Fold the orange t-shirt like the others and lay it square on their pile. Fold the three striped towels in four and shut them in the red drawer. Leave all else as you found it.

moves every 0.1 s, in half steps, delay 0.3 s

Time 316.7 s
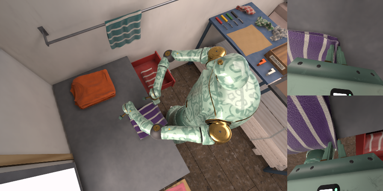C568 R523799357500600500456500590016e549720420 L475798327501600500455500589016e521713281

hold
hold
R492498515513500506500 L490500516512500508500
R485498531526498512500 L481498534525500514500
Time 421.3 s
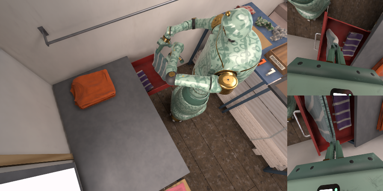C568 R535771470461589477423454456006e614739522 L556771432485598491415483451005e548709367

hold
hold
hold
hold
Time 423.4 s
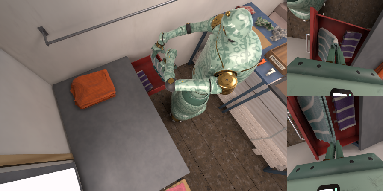C568 R523783464470594485416466458006e601743509 L544782425485599492412483455005e548717358

R474532486503500495500 L476532485
R476532485503500494500 L473534484
R476534485503502494500 L476534485
R476532485505502495500 L476532487502500498500
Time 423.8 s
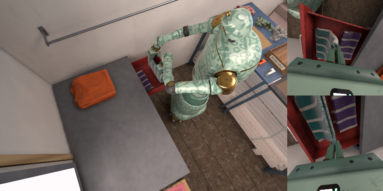C568 R517790461474596487415471457006e595743502 L537789422486599493412484456005e550721355

R476532487505500495500 L476534485
R476532487503500494500 L476534485
R476532485503500494500 L476532485502502500500
R474532486503500494500 L476532485
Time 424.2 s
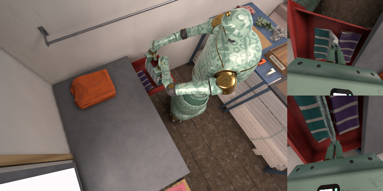C568 R512797458479597490413477456006e589743494 L532797418487599493412485455005e551725353

R476530487503502494500 L476530485502500498500
R487518492504502497500 L487520492
hold
hold
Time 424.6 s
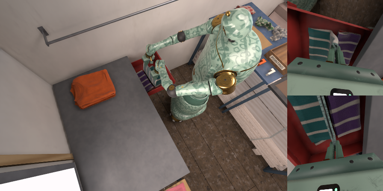C568 R506805455484598492412482457006e582740484 L526804415488599494411486456005e553728353

hold
R500498500
hold
hold
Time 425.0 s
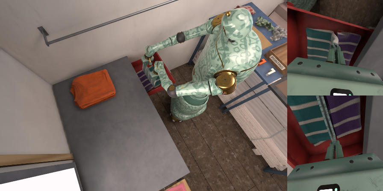C568 R506805455484598493412482457006e582740484 L526805415488599494411486456005e553729353

hold
hold
hold
R509510505501498496500 L509512505500500498500
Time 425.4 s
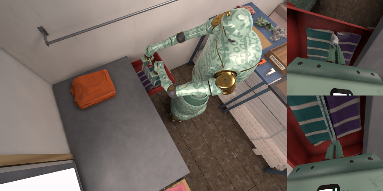C568 R506805455484598493412483457006e582740484 L526805415488599494411486456005e553728353

R516522510501498494500 L518524510501500496500
R520528511503500494500 L522528513
R520526513503500494500 L522526513502500498500
R522526513503498494500 L522526513501500496500
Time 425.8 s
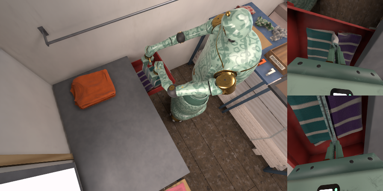C568 R507808456486599493412485456006e582741483 L527807416489599494411488456005e554730354

R522526513 L522526513501500496500
R522524513501500496500 L524524513501500496500
R522522513503500495500 L524522513504500497500
R524524515503500495500 L524522513504500497500
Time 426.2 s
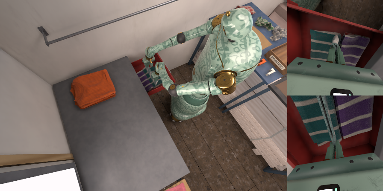C568 R512814458490599495411489455006e584742484 L532813419491600495411490456005e557733357

R524524515503500495500 L524522513501500496500
R526524514501500496500 L526524514501500496500
R526524514501500496500 L526522514
R524522515503500495500 L526522514502500498500
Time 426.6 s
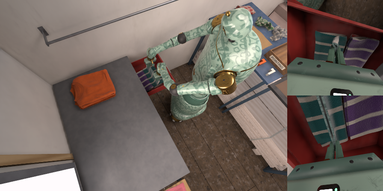C568 R517819461493600496411492455006e586744485 L537818422494600497411493455005e560736360

R524520515503500495500 L526522513503500495500
R526522514503500494500 L526522513503500495500
R526522514 L526522514501500496500
R526522514501500496500 L526520514501500496500
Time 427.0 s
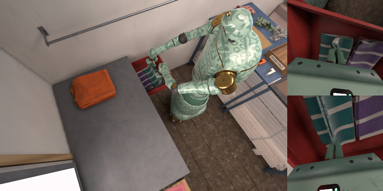C568 R522824464496600498411496455006e589746487 L542824425496600498411496455005e563739363

R526520514503500495500 L526520514503500495500
R526520514503500495500 L528520514503500494500
R524518513503500495500 L524518511
R518512510 L517512508502500498500
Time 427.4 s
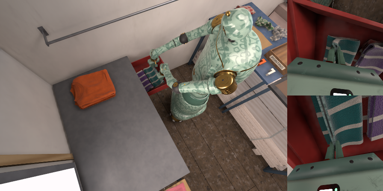C568 R528829468500600500411500455006e592748488 L547829428499600500411499455005e566742366

hold
hold
hold
hold
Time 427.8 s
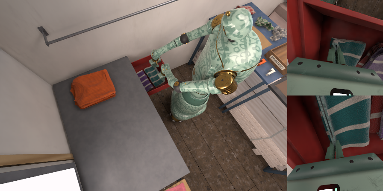C568 R531832469502600501411502455006e594749489 L551831430501600501411501455005e568743368

hold
R500498500500500500513 L500498500500500500513
hold
R500500500
hold
